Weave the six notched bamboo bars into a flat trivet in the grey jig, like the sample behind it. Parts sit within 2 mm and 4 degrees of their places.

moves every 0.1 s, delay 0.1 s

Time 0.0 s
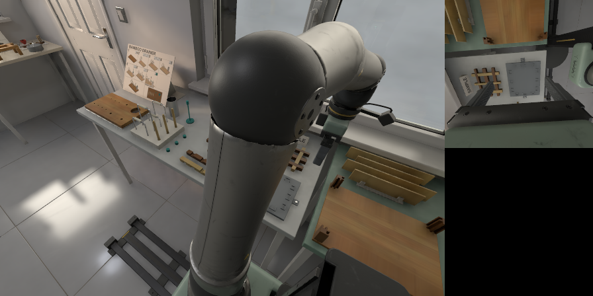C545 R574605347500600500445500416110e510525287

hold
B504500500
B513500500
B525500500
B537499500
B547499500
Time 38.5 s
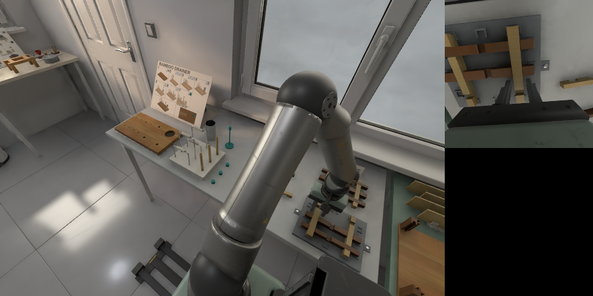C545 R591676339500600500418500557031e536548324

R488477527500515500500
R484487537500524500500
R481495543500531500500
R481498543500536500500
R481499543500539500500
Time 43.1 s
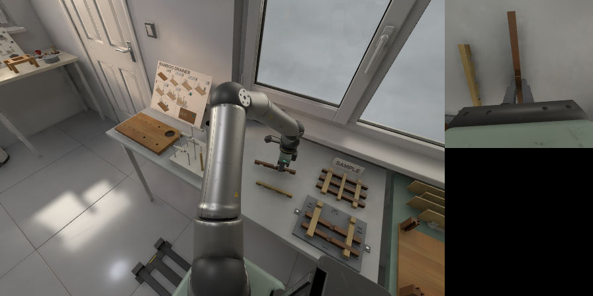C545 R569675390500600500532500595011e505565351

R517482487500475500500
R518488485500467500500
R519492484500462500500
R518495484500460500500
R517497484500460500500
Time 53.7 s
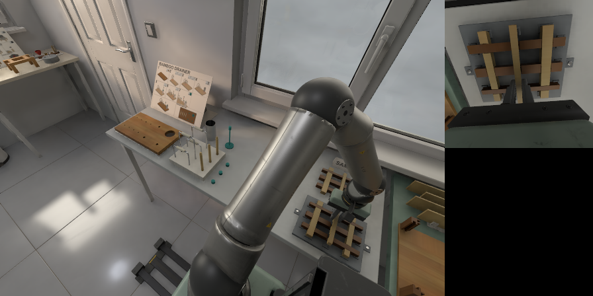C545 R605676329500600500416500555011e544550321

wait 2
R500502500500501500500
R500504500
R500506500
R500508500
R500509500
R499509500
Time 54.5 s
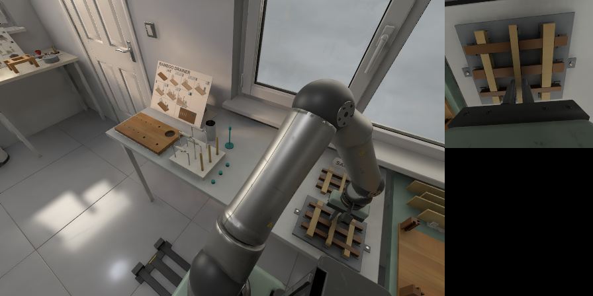C545 R605679329500600500417500556011e546552322

R499508500
R500506500
hold
hold
R500503500500500500512
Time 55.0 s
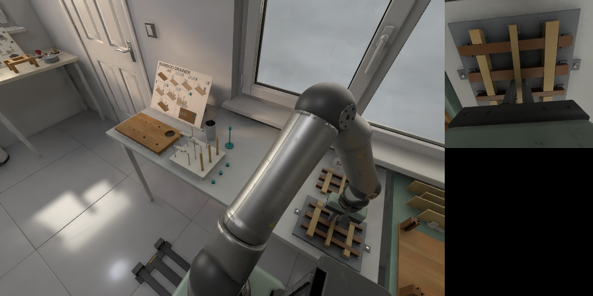C545 R605682329500600500417500556011e547553322

hold
hold
hold
R500499500
hold
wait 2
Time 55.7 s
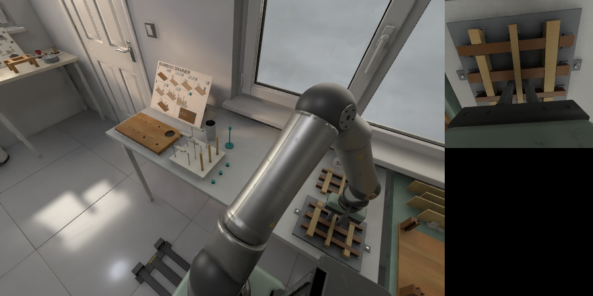C545 R604682329500600500417500556023e547554322

R500493500
R500484501500500500525
R496470503
R489461507
R474463517
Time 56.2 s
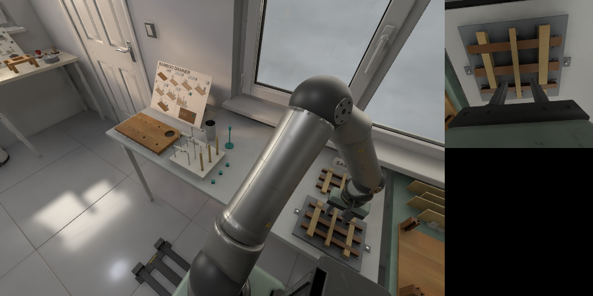C545 R602670330500600500417500556048e539547320

R461473527
R458482529
R463488525
R473493518
R483496511
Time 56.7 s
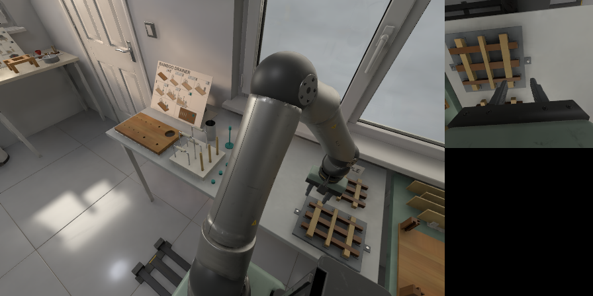C545 R583660343500600500417500556048e522539318

R493498505
R498499502
R499500501
hold
hold
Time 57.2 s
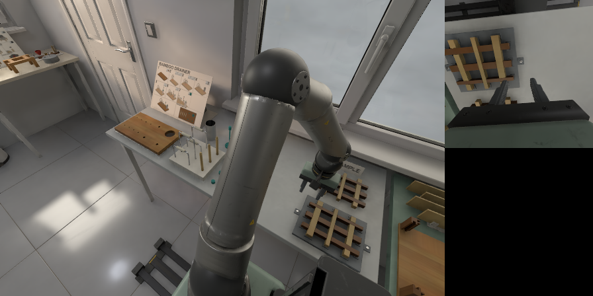C545 R581660345500600500417500556048e521538318

hold
hold
hold
hold
hold
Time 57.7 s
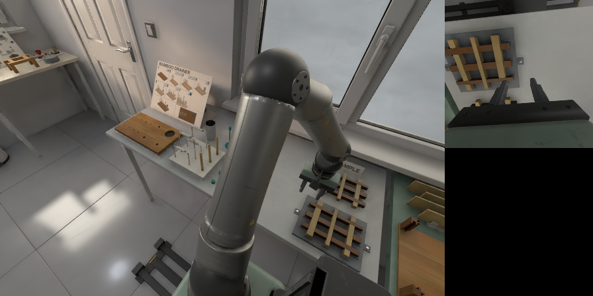C545 R581660345500600500417500556048e521538318

hold
hold
hold
hold
hold
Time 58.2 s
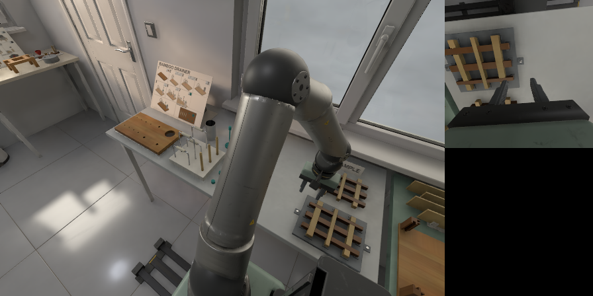C545 R581660345500600500417500556048e521538318

done
